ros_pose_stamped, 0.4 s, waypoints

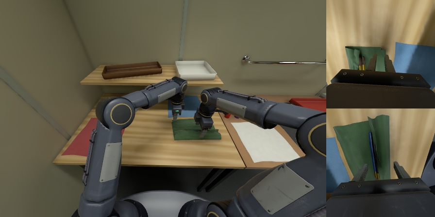R 427 -204 59, 0 0 -100, -100 0 0, 76. L 516 -73 60, 0 0 -100, 100 0 0, 22. Base. Head 0 42. Camera 56 -1 549, 74 0 -67, 0 -100 0
right_pose: {position: {x: 0.4269, y: -0.2038, z: 0.0587}, orientation: {x: -0.707, y: 0.707, z: 0.000, w: 0.002}}
right_gripper: {position: 0.0759}
left_pose: {position: {x: 0.5164, y: -0.0731, z: 0.0600}, orientation: {x: -0.708, y: -0.707, z: -0.001, w: 0.000}}
left_gripper: {position: 0.0221}
base: {forward: 0.0000, left: 0.0000, turn_left: 0.000}
head: {pan: -0.001, tilt: 0.735}

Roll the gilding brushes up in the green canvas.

right_pose: {position: {x: 0.4253, y: -0.2021, z: 0.0522}, orientation: {x: -0.708, y: 0.707, z: 0.000, w: 0.002}}
left_pose: {position: {x: 0.5193, y: -0.0706, z: 0.0596}, orientation: {x: -0.708, y: -0.707, z: -0.004, w: -0.004}}
base: {forward: 0.0000, left: -0.0005, turn_left: 0.000}
head: {pan: -0.001, tilt: 0.736}
